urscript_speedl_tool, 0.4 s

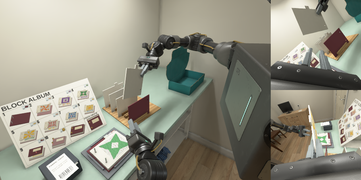R 14 309 704, -46 39 -80, -86 2 51, 4. L -31 438 475, -29 -10 95, 53 81 25, 24. Base. Camera 620, -2 50 87, 100 5 0

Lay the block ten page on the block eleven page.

speedl(in_tool([0.027, -0.004, 0.051, 0.36, 0.58, -0.21]), a=5) # right
rq_move(255) # right
speedl(in_tool([0.066, -0.080, 0.028, -0.06, 0.47, -0.51]), a=5) # left
rq_move(199) # left
set_base([0.000, 0.000, 0.000])
